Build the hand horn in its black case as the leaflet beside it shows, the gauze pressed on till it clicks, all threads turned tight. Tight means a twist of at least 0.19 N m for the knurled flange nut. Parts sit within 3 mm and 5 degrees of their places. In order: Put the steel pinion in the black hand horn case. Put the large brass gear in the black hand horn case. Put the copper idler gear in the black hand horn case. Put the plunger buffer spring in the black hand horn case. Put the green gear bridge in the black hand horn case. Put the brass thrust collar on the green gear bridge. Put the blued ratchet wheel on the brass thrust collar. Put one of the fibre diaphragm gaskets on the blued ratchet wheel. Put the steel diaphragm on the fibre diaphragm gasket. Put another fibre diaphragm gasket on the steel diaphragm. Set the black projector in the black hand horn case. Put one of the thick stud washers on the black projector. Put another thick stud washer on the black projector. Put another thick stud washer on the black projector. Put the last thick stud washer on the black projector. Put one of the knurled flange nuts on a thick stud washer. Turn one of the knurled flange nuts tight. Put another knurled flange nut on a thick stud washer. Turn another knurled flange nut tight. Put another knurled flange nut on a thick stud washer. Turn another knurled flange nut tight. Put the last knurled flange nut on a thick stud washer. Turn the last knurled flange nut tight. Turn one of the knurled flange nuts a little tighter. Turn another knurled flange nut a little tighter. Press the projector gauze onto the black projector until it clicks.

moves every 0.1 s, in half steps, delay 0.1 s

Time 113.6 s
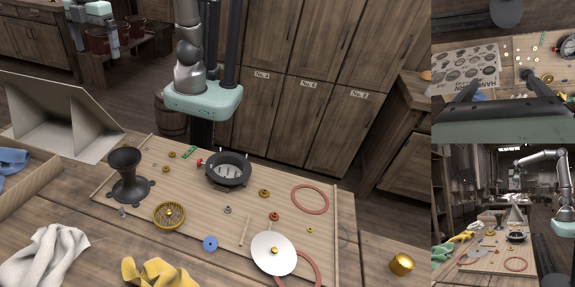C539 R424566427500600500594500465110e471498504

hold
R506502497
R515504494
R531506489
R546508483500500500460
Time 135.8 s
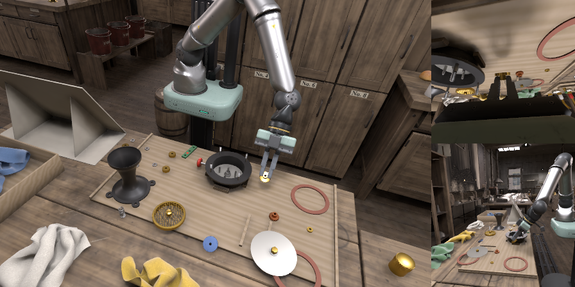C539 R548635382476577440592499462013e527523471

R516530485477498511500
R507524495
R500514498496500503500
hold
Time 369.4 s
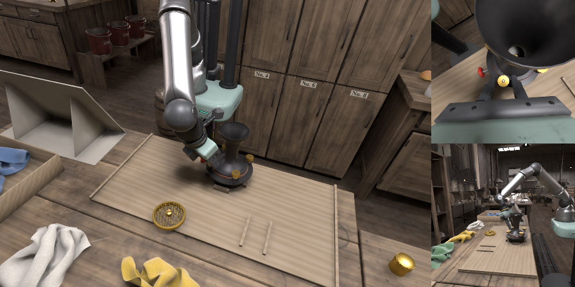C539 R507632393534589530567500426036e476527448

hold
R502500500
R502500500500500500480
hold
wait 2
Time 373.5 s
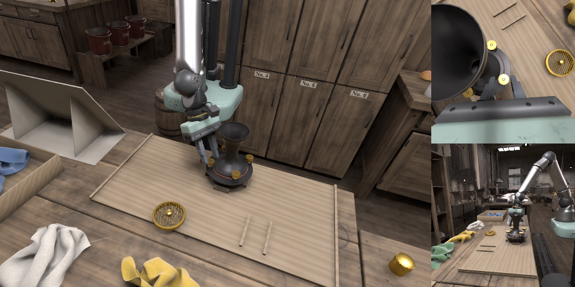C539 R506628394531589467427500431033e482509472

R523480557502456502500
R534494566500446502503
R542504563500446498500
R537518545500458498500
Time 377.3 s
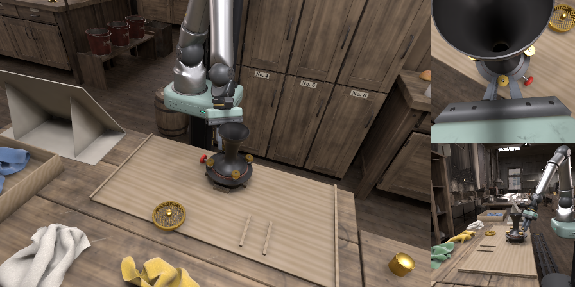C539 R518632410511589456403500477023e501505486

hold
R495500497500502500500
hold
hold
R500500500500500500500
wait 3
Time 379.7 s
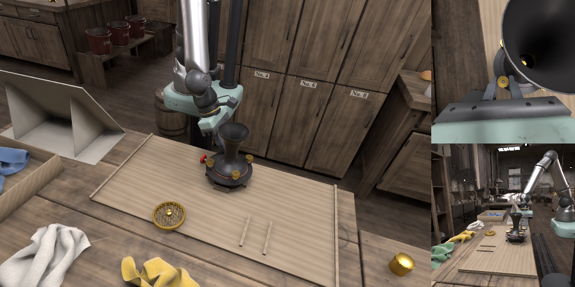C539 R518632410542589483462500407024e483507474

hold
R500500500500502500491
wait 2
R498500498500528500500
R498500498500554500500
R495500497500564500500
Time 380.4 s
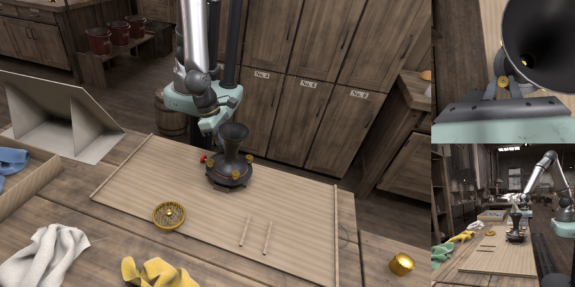C539 R518632410539589477450500413024e484506476

R495500497500564500500
R493500497500562500500
R493500497500558500500
R493500497500538500500
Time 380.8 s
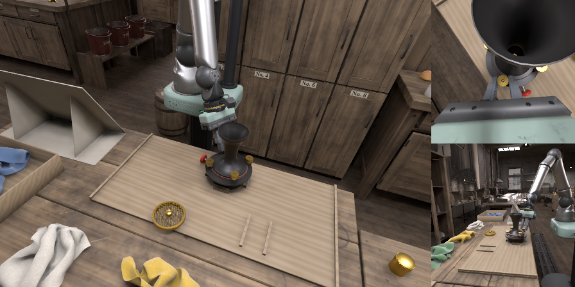C539 R518632410527589463419500441024e486505480

hold
hold
hold
hold
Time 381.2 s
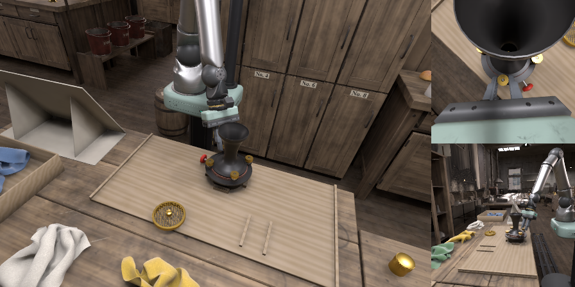C539 R518632410521589460411501454024e489504481

R495500495500516502500
R495500495500530502500
R499500496500532500500
R498500498500530500500
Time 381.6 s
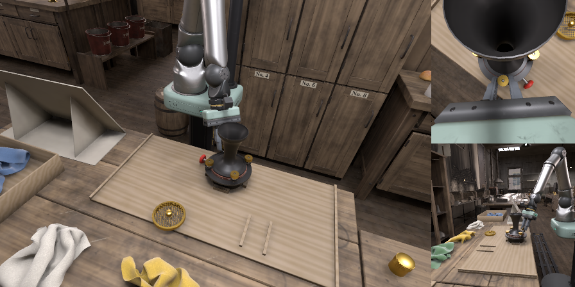C539 R517632410515589457405500467023e494504483

R498500498500518500500
hold
R498500498500504500500
Re500500500
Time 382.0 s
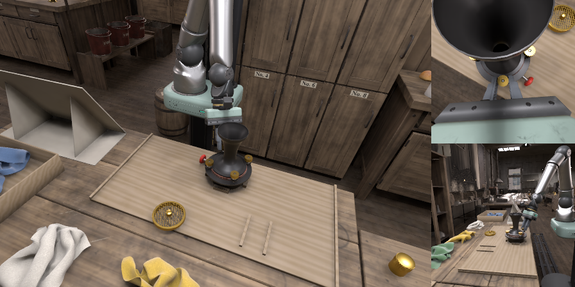C539 R517632410511589456403501477023e502505486

hold
hold
hold
R498500498498502500510
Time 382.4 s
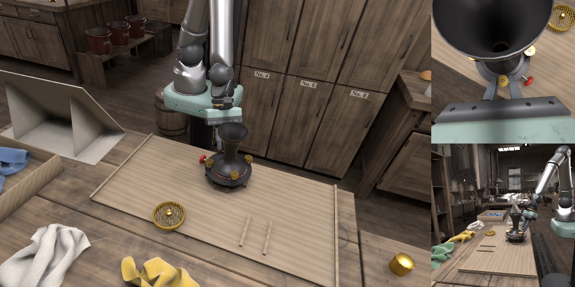C539 R517632410511589456403501478023e502505486

hold
hold
hold
R500496502
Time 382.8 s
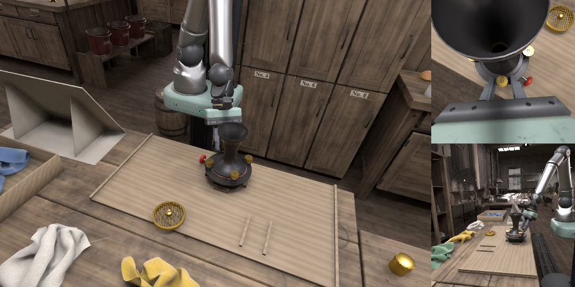C539 R517632410510589455402500479033e501505486

R499488506
R500474512
R498460514e520488556
R498450514502498502500e507486560
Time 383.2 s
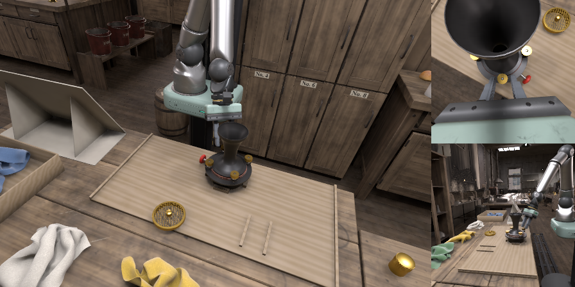C539 R517627411510589455402500478033e504504491

R495446507503490504500e496488551
R491450497505480505500
R487468484509462509500
R482490472514442512503
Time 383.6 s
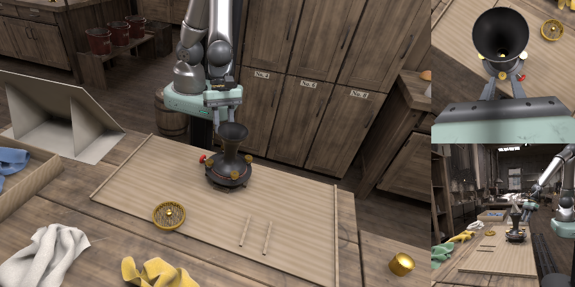C539 R516616412513591459406498467033e503501501

R481506466516430512500
R481514466514424510500
R481516464511420504500
R479514465510420499500
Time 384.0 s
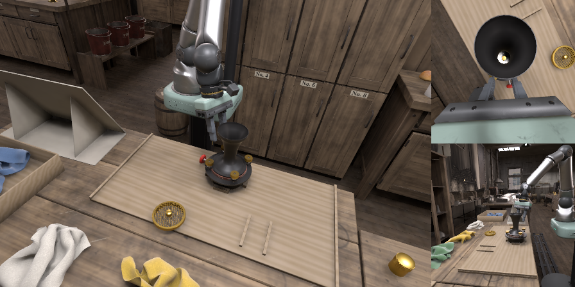C539 R511618404523596482444498417036e502505485

R479514465507420495500e498536417
R481516466505420491500
R481516466504420487500
R479516467502422484500
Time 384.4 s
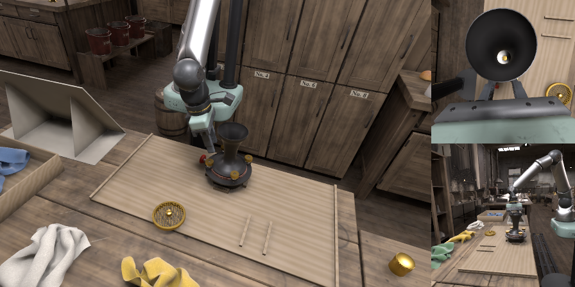C539 R507621397532595502494504400036e501512471

R483520470499432482500
R491524479499446482500
R502532490500464486500
R510536499499482492500
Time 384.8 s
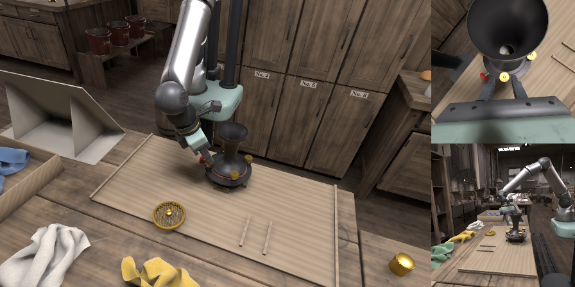C539 R504627392540589520543501410036e495523453

R513530504
R509520505
hold
hold
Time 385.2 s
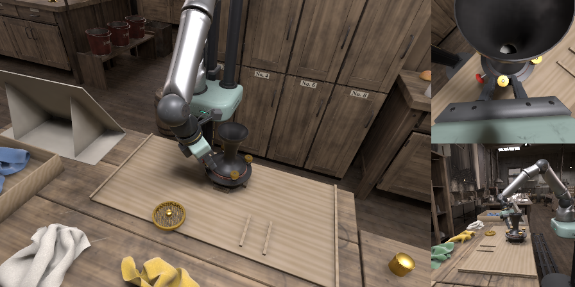C539 R506632392541589521546500411036e495525451

R500500500
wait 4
R500502500500500500480
hold
R500500500
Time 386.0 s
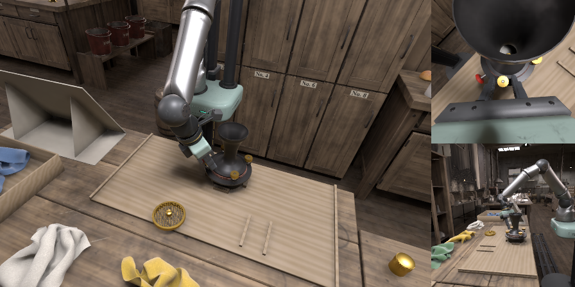C539 R506632392540589521545500411031e495525451

hold
hold
R500500500500500500492
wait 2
R500500500500514500500
R500500500500530500500
R500500500500538500500e507486517
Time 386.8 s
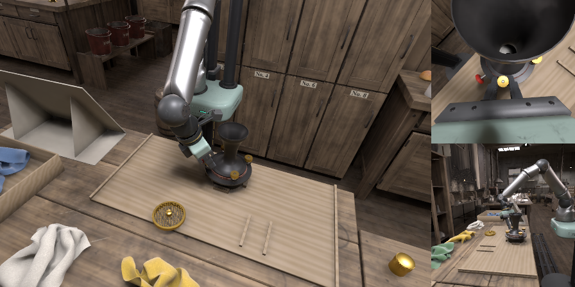C539 R506632392542589518540500408023e495524453

R500500498500538500500
R500500498500528500500
R500500498500518500500
R500500500500514500500
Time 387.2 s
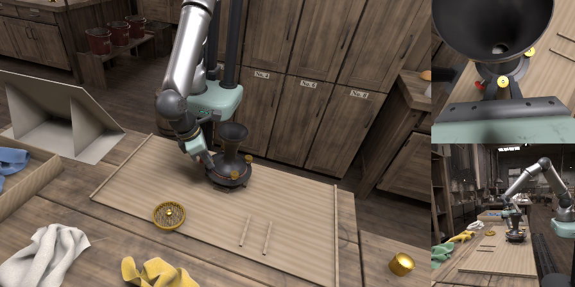C539 R506632392545589508518500402024e496522455

R500500500500514500500
R500500498500514500500
R500500498500516500500
R500500498500524500500
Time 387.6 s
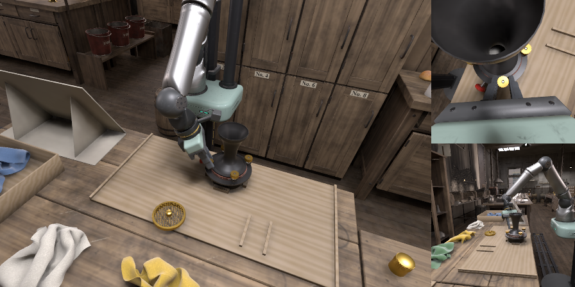C539 R506632392546589503508500400024e496520457

R500500498500532500500
R500500498500536500500
R502500500500534500500
R500500500500522500500
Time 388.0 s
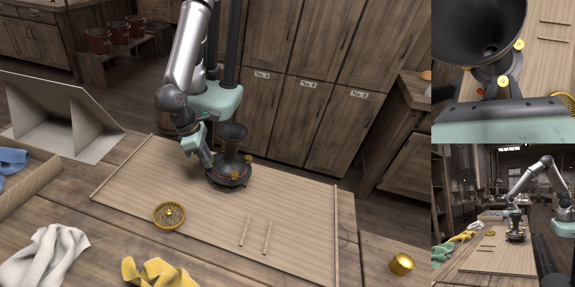C539 R506632392545589494488500401024e496518459

hold
hold
R500498500500502500510
hold
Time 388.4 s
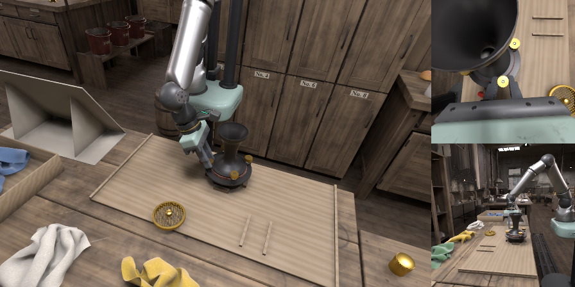C539 R506632392545589490479500402023e496517461

hold
hold
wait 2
R496494501
R492484501
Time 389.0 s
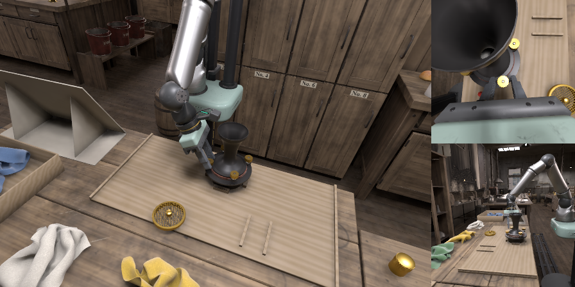C539 R506632392545589490478500402033e496517462

R486466502
R484452502
R483446496500496502500
R482448489501490504500
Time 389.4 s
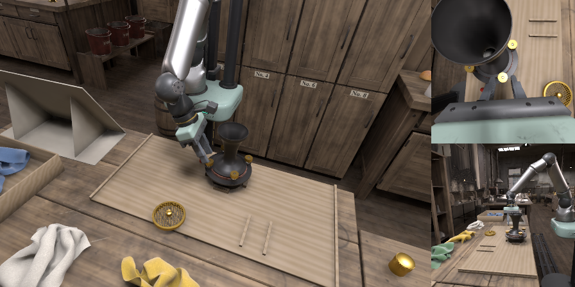C539 R503623392544589490478499402033e494513466

R475466467497476509500
R465488445494460513500
R456512424494446517500e503558425
R448528413495438519497e498578407
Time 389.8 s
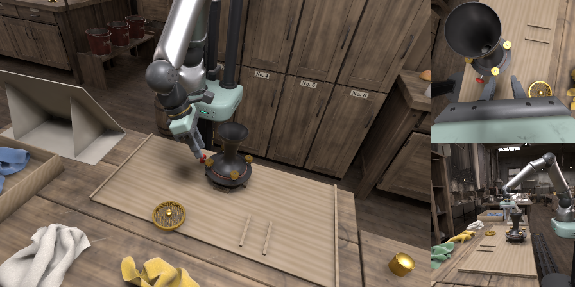C539 R498617385540592495496496400033e494516462

R444534407496434517500e485592403
R444534409498432514500
R451538418500438510500
R461542431501448506500
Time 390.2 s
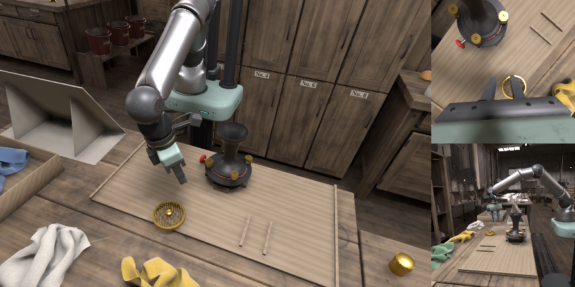C539 R484625363525596512551498414030e489542437

R475546457501464504500
R493548479500480502500
R503536493498492502500
R504526499
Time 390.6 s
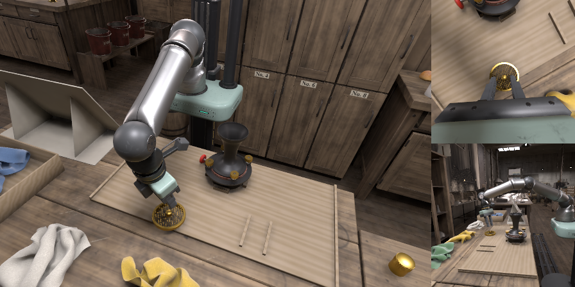C539 R480635355519596519570500429030e486555430

R503512504
hold
R500500500
hold
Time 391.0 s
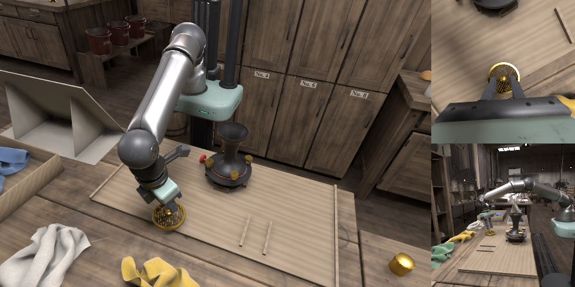C539 R480637355518597518570500429030e486555430

hold
R502506500
R502514500
R500526500
R500532500
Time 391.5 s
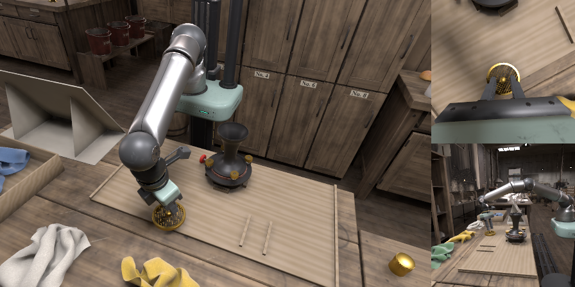C539 R480639355518597518570500429030e486556430

R500526500
R500516500
R500510500
hold
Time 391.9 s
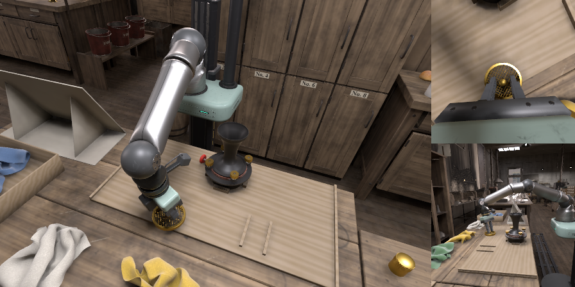C539 R480644355518597518570500429030e486558429

hold
R500500500500500500469
hold
hold
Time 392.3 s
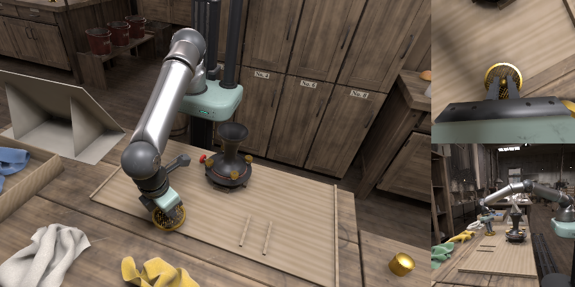C539 R480645355518597518570500429015e486558429

hold
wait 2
R498482500
R498458500
R500426500
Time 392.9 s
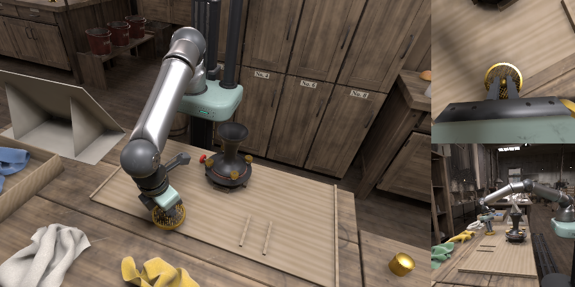C539 R480640355518597518570500429014e486556430

R502400500
R505388503500498500500
R509388509500492500500
R526398522500480500500e520454527
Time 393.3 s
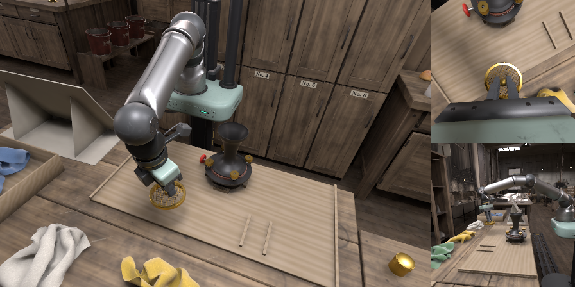C539 R481617356517597518572500431014e486547434

R544414538498466500500
R563430555496452503500
R575440568496442503500
R582446573498438502500
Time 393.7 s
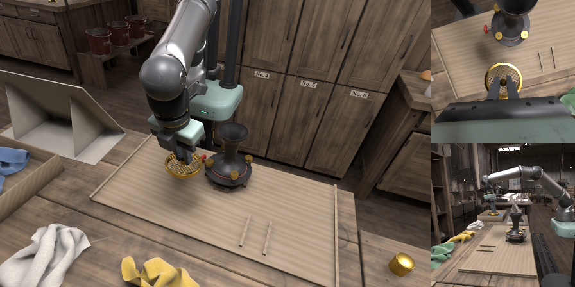C539 R492602366511597520589499454014e492536442

R581446571500436502500
R581446571504436501500
R579450571504440501500
R570466564504446501500
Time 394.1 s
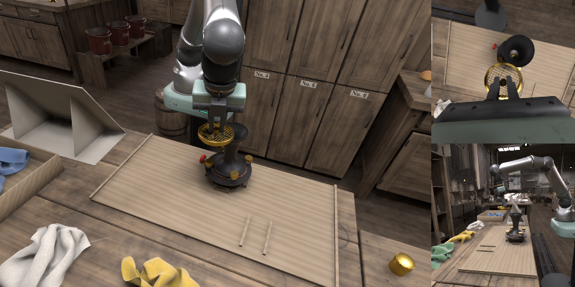C539 R510590382500597523600500501014e501522456

R557486558506454501500
R533520544506470501500
R513548532502486500500
R503548520
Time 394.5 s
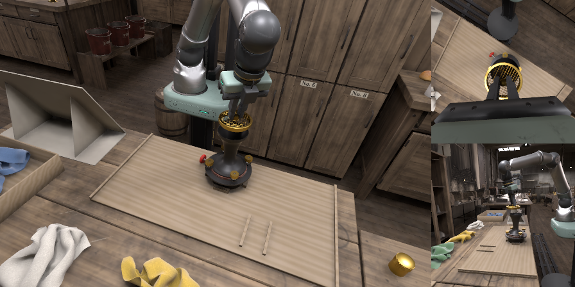C539 R520592394492597525595500531014e505516466

R500534510
R499518504500500500500
hold
R500500500
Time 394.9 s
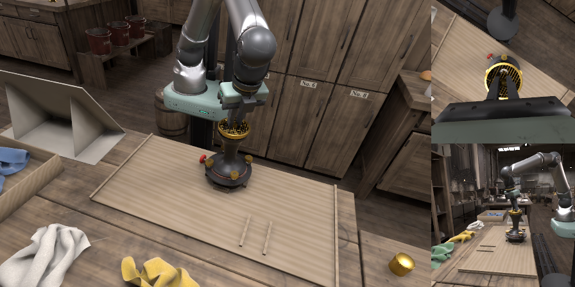C539 R520597395492597525595500531014e505516466

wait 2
R500502498
R500506498
R500508500
R500508500
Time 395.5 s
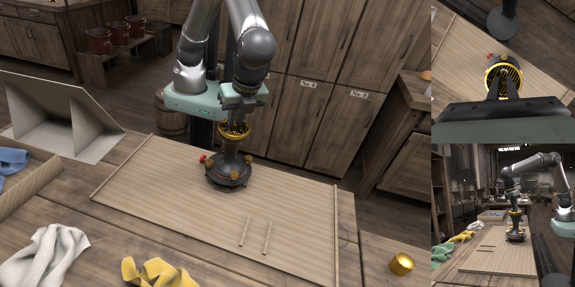C539 R520598395492597525595500531014e505516466

R500508500
R500512500
R500514500
R500500498
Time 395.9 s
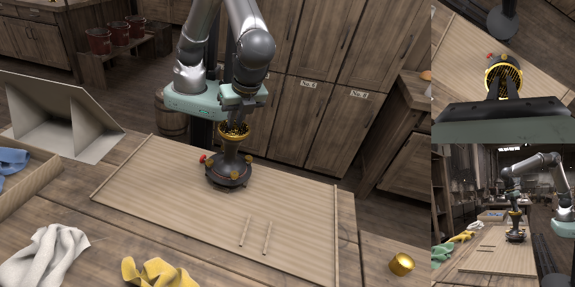C539 R520598395492597524595500531014e505516466

hold
hold
R500500502
hold
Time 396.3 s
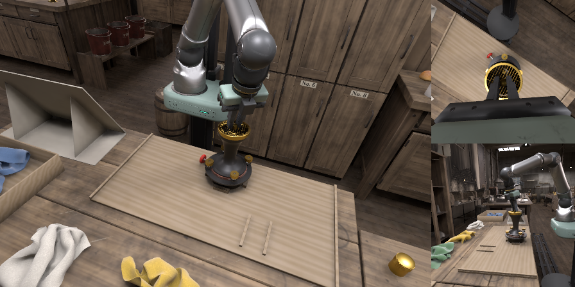C539 R520598395492597524595500531014e505516465

hold
R500504500
R500506500
hold
R502506498
hold
